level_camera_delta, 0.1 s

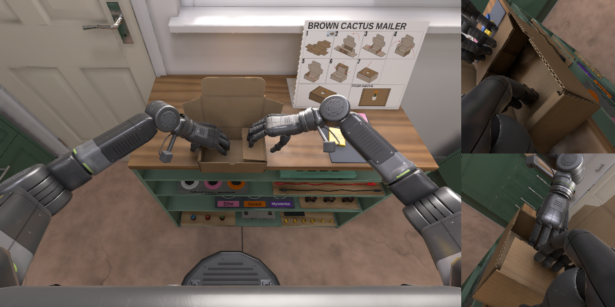R 100 535 383, -35 94 2, -93 -35 7, 60, tips 15 10 125, 21 85 126, 4 84 125, -12 85 122, -28 87 110. L -74 592 407, -1 97 25, -100 -3 6, 96, tips 15 8 124, 21 -102 126, 4 -103 125, -12 -103 122, -28 -101 104. Base. Head 0 55. Camera 1400, 0 83 55, 100 0 0

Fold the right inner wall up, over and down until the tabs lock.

R502521501500500484497t500502500i500498500m500497500r500497500l500499500 L497507498500500503497t500500501i503506502r500500500l500499499 B500500500
